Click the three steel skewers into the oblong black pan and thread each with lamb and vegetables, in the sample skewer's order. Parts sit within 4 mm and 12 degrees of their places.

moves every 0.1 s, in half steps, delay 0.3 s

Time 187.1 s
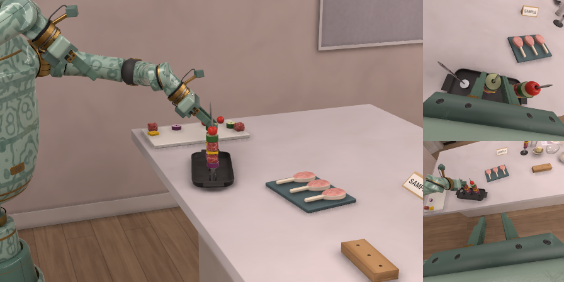C518 R432587641565571527538500408034e341581593 L504647727571571501502500400032e437617792

L498498501500500500511
hold
hold
hold
L489494500
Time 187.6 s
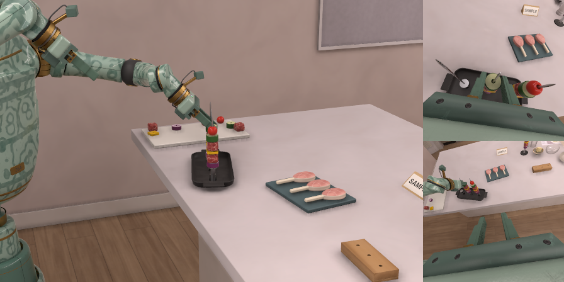C518 R432587641565571527538500408034e341581593 L504648727571571501502500400041e437618792

L470486500
L448478512
L435474531
L444486557
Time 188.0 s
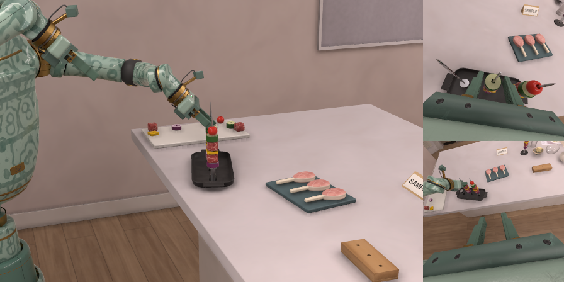C518 R432587641565571527538500408034e341581593 L503647727571571502502500400043e437617793

L473504584
L498520601
L508524608
L506522609
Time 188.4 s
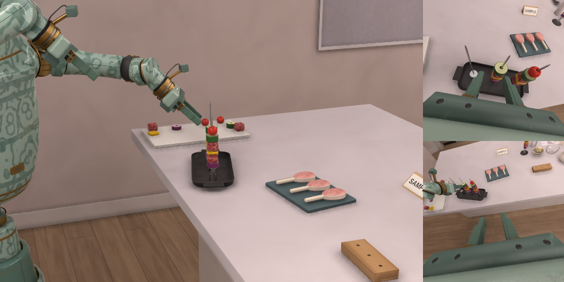C518 R432587641565571527538500408034e341581593 L491643733571570501502500400043e434616801

L505522607
L505522607
L507524606
L507522606
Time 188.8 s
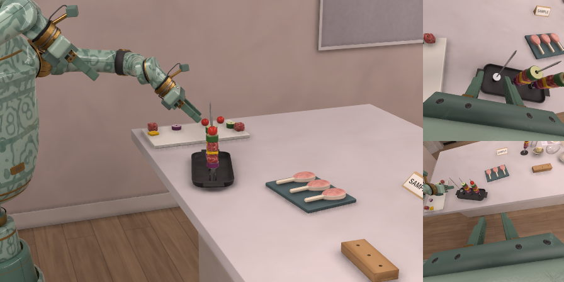C518 R432587641565571527538500408034e341581593 L492648755571571501502500400043e424614820

L507522606
L505522607
L507524606
L506524604
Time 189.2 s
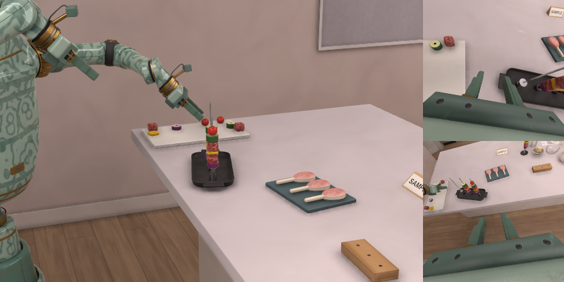C518 R432587641565571527538500408034e341581593 L493653777571571501502500400043e411608834

L506522604
L504522605
L506522604
L506524604
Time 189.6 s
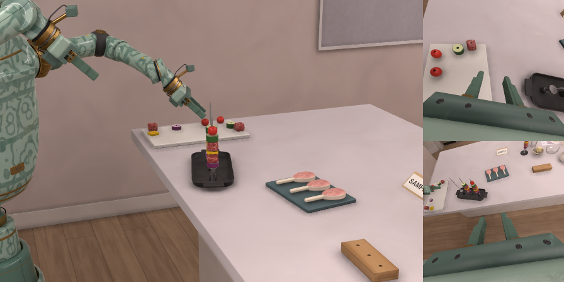C518 R432587641565571527538500408034e341581593 L495658800570571501502500400043e401600841

L507530602
L504530590
L502526569
L501516543
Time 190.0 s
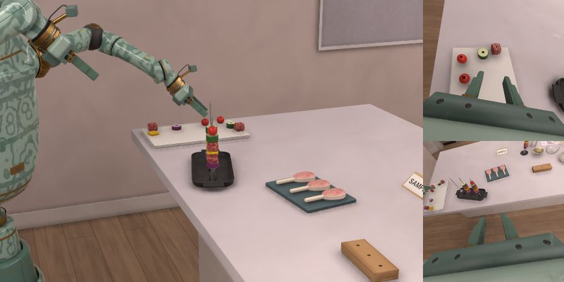C518 R432587641565571527538500408034e341581593 L496663822570571501502500400043e395596844

L502508519
hold
hold
hold
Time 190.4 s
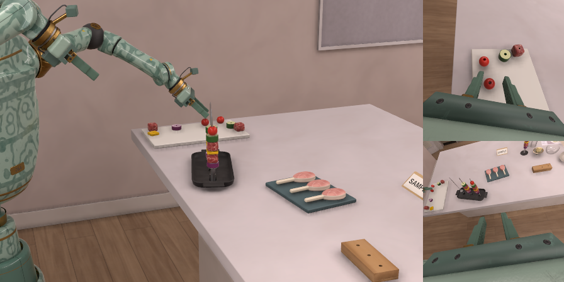C518 R432587641565571527538500408034e341581593 L497669837571571501502500400043e395595844

hold
hold
L498500496
hold
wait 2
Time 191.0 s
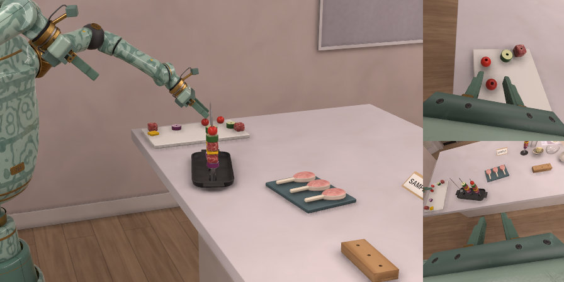C518 R432587641565571527538500408034e341581593 L497669838570571501502500400043e395596844

L498502501499500498493
L498506501
L498508501500500500500
L500508500
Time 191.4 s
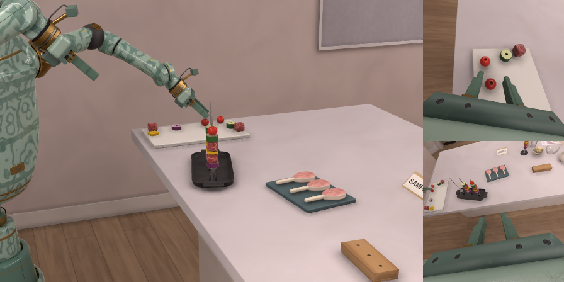C518 R432587641565571527538500408034e341581593 L497669837571571501502500400043e395596844

L499510498
L499510498
L498508501
L498508501
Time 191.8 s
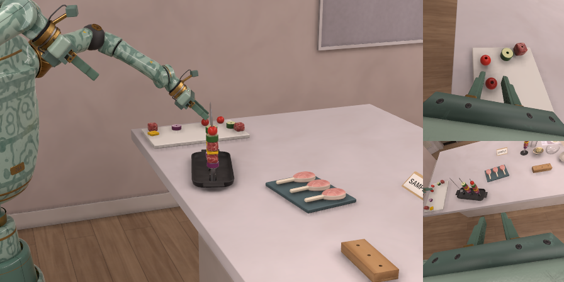C518 R432587641565571527538500408034e341581593 L497671837571571501502500400036e396596844

L500510500
L500510500
L500510500
L498508501
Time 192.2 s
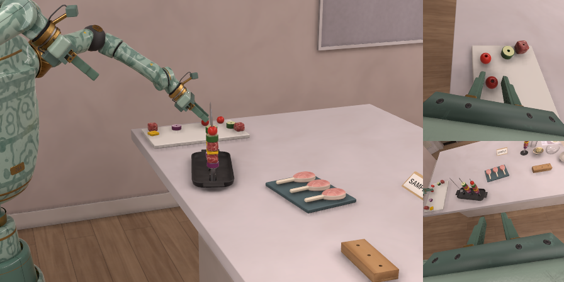C518 R432587641565571527538500408034e341581593 L497673837571571501502500400036e396597844

L498508501
L500508500
L500508500
hold
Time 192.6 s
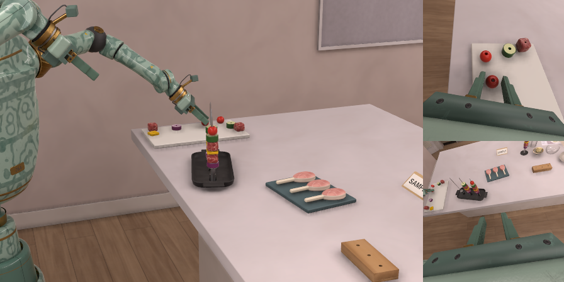C518 R432587641565571527538500408034e341581593 L497675837571571501502500400036e397598843

hold
hold
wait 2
L500498500
hold
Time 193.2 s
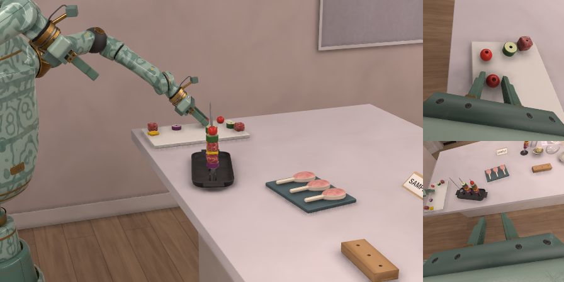C518 R432587641565571527538500408034e341581593 L497677837571571501502500400036e398599843

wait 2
L500498500500500500497
L500498500500500500496
hold
L498500501500500500497
hold
L498498501500500500497
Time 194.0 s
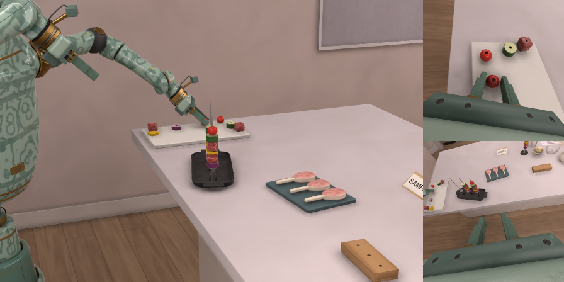C518 R432587641565571527538500408034e341581593 L497676837571571501502500400032e398599843

hold
hold
L499486498
L498464496500500500497
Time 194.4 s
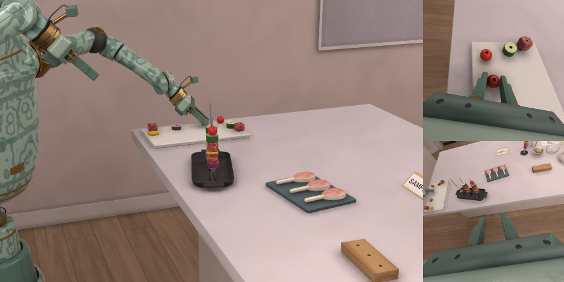C518 R432587641565571527538500408034e341581593 L497677837571571501502500400027e397599843

L499438487500500500496e478482510
L497416473500500500509
L495414450500500500497
L494432422500500500496
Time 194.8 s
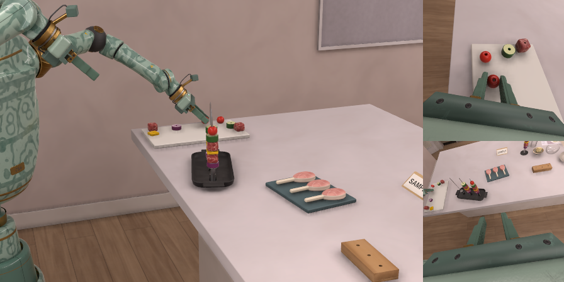C518 R432587641565571527538500408034e341581593 L497673837571571501502500400025e396597843

L495446404500500500509
L495454398500500500497
L495454398
L493456398500500500509
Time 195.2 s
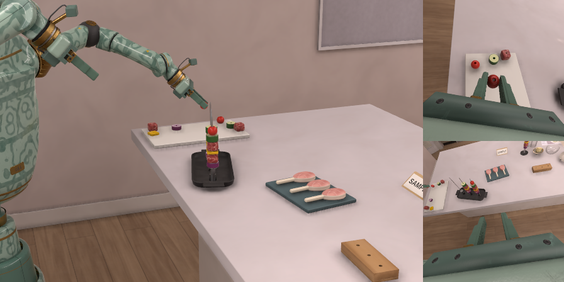C518 R432587641565571527538500408034e341581593 L496657827571571502502500400024e392594845

L494456396
L494456396
L495456398
L493456398
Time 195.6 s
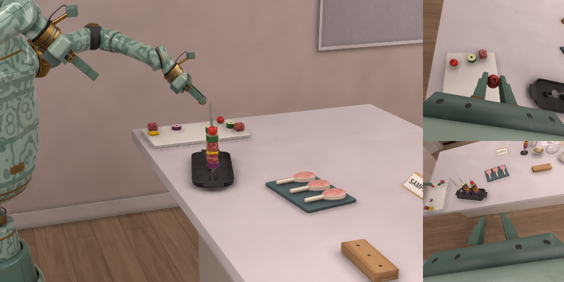C518 R432587641565571527538500408034e341581593 L495647805571571502502500400024e397596843

L493456398e564530452
L493456398
L495456398500500500500
L495458398
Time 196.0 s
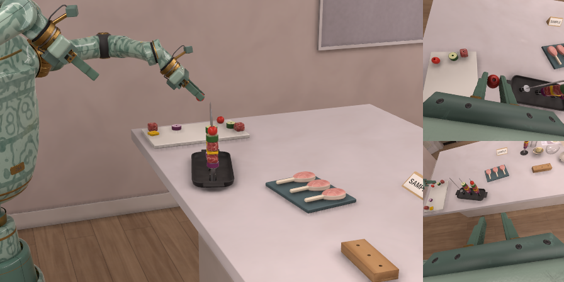C518 R432587641565571527538500408034e341581593 L494638783571571502502500400025e408604837

L494460396
L493466394
L492476392
L491490390
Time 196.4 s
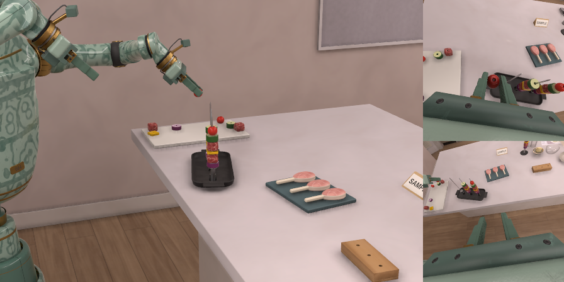C518 R432587641565571527538500408034e341581593 L493629761571571502502500400025e423609823

L493502403
L495506424
L496504451
L497502479
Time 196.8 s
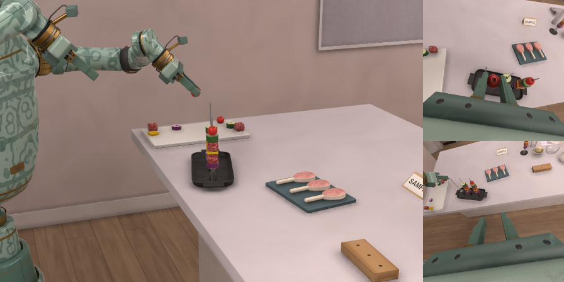C518 R432587641565571527538500408034e341581593 L491624738571571502503500400025e435609803

hold
hold
L498498501
L511500500
